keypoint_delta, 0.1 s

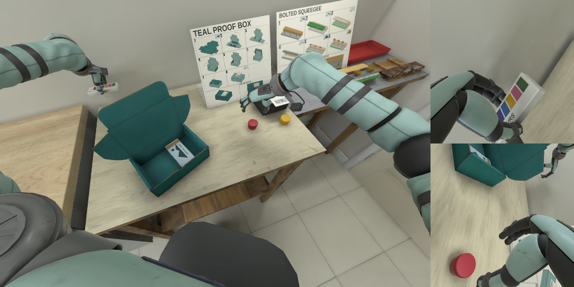R 127 403 416, 4 98 20, -98 0 20, 62, tips 12 2 105, 18 76 106, 3 76 105. L -467 376 537, -20 98 -5, 23 0 -97, 35, tips 13 -14 105, 18 -62 105, 3 -62 106. Base. Head 15 48. Camera 502, -3 83 56, 100 4 0

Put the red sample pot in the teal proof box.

R503517503506499497498500502t500500499i500500500m500500500 L500500500496500515503500486t500488498i500505499m500508498 B500500500
